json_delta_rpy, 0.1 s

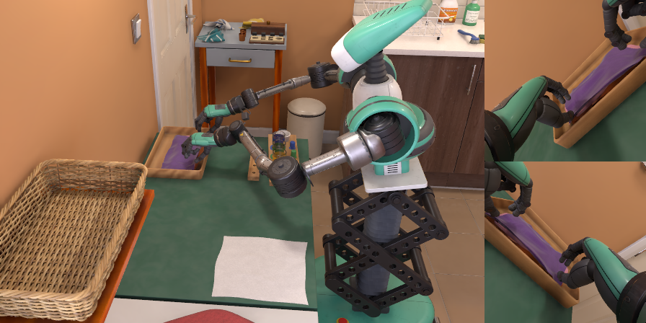R 649 -236 846, 44 0 -90, 87 22 43, 17, tips 15 31 124, 24 62 125, 7 63 125, -10 40 66, -22 39 59. L 663 -55 837, 44 0 -90, -88 21 -43, 23, tips 15 -28 125, 24 -66 125, 6 -66 125, -10 -40 66, -21 -39 59. Base. Camera 340 1515 1782, 8 -85 -52, -100 -9 1

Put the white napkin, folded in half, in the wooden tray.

{"right": {"position": {"x": -3.5, "y": -0.2, "z": 7.5}, "rotation": {"roll": -0.1, "pitch": 0.7, "yaw": 0.0}}, "left": {"position": {"x": -4.0, "y": -0.1, "z": 6.8}, "rotation": {"roll": -0.1, "pitch": 0.7, "yaw": 0.0}}}
